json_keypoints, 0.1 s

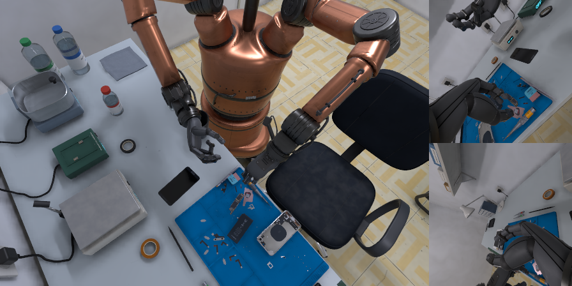R 601 -51 247, 36 89 27, 86 -21 -46, 27, tips 13 20 104, 20 59 105, 5 59 105, -9 34 56. L 600 59 99, 0 0 -100, -72 69 0, 20, tips 13 -23 105, 20 -55 105, 5 -56 105, -9 -34 55. Camera 874 -42 793, -47 -3 -88, -13 99 3
{"right": {"points": [558.0, -157.9, 215.1, 581.4, -45.9, 258.0, 621.6, -55.8, 236.7], "thumb": [12.6, 19.6, 104.4], "index": [19.8, 58.6, 105.4], "middle": [5.1, 58.9, 105.0], "ring": [-8.5, 33.8, 56.0]}, "left": {"points": [599.4, 59.2, 219.1, 585.1, 72.7, 99.1, 614.0, 44.9, 99.2], "thumb": [12.8, -22.8, 104.8], "index": [19.8, -55.2, 105.4], "middle": [5.2, -55.9, 105.0], "ring": [-8.7, -33.8, 55.3]}}

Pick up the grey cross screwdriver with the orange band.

{"right": {"points": [557.9, -158.1, 197.1, 580.9, -46.0, 240.4, 621.7, -56.0, 218.7], "thumb": [12.7, 19.1, 104.7], "index": [19.8, 58.8, 105.5], "middle": [5.1, 59.3, 105.5], "ring": [-8.5, 33.1, 55.5]}, "left": {"points": [599.8, 59.3, 200.6, 585.6, 72.7, 80.5, 614.3, 45.0, 80.7], "thumb": [12.7, -22.9, 104.8], "index": [19.8, -55.4, 105.5], "middle": [5.2, -56.4, 105.5], "ring": [-8.7, -33.4, 55.7]}}
